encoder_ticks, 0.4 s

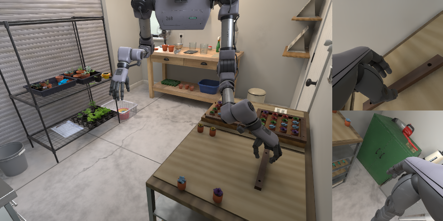R joints -41 8 139 2 -61 7, 259 -290 214, 0 -1 -100, 100 0 0, 96, tips 15 -12 123, 26 105 124, 5 106 125, -16 106 122, -40 102 103. L joints 12 4 60 -40 -61 86, 488 410 67, 2 7 -100, -35 -94 -7, 36, tips 15 -21 125, 23 -72 125, 5 -72 125, -11 -40 66, -27 -38 59. Torso joints 789. Base. Camera 1174 149 622, -86 -19 -46, -21 98 -2
1583,2143,3627,2068,1355,2129,96,15,-12,123,26,105,124,5,106,125,-16,106,122,-40,102,103,2179,2093,2728,1598,1349,3026,36,15,-21,125,23,-72,125,5,-72,125,-11,-40,66,-27,-38,59,789,0,0,2048

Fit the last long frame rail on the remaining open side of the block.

1583,2143,3627,2068,1354,2129,96,15,-12,123,26,105,124,5,106,125,-16,106,122,-40,102,103,2190,2094,2677,1583,1380,3059,35,15,-23,125,23,-71,125,5,-71,125,-12,-40,65,-27,-38,59,789,0,0,2048
